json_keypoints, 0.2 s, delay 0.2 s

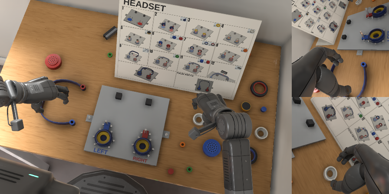R 423 -293 51, 0 0 -100, 86 50 0, 49, tips 15 15 124, 24 78 126, 6 79 126, -10 41 66, -22 39 60. L 338 170 102, 0 0 -100, -65 76 0, 61, tips 15 -9 125, 24 -85 126, 6 -84 126, -10 -40 66, -21 -39 60. Base. Camera 55 -177 1083, 35 7 -93, 21 -98 1
{"right": {"points": [423.1, -293.0, 171.2, 393.3, -310.3, 51.3, 452.5, -275.7, 51.2], "thumb": [14.9, 14.9, 124.5], "index": [23.9, 78.3, 125.7], "middle": [6.1, 78.5, 125.5], "ring": [-10.2, 40.7, 65.6], "little": [-21.6, 39.3, 59.9]}, "left": {"points": [338.0, 169.9, 222.1, 311.6, 200.7, 102.2, 364.1, 139.2, 102.1], "thumb": [15.0, -8.6, 124.9], "index": [23.8, -84.5, 125.7], "middle": [6.2, -84.3, 125.6], "ring": [-9.6, -39.9, 65.8], "little": [-21.4, -38.8, 59.6]}, "base": [0.0, 0.0, 0.000]}

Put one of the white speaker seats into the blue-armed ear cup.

{"right": {"points": [422.4, -292.6, 165.7, 393.1, -310.4, 45.7, 452.2, -275.8, 45.7], "thumb": [14.9, 15.0, 124.5], "index": [23.9, 78.5, 125.8], "middle": [6.2, 79.2, 125.5], "little": [-21.3, 39.4, 60.0]}, "left": {"points": [337.8, 170.1, 222.2, 311.4, 200.9, 102.2, 364.0, 139.3, 102.2], "thumb": [14.9, -8.7, 124.9], "index": [23.8, -84.4, 125.7], "middle": [6.2, -84.2, 125.6], "ring": [-9.7, -39.9, 65.8], "little": [-21.2, -38.8, 59.6]}}
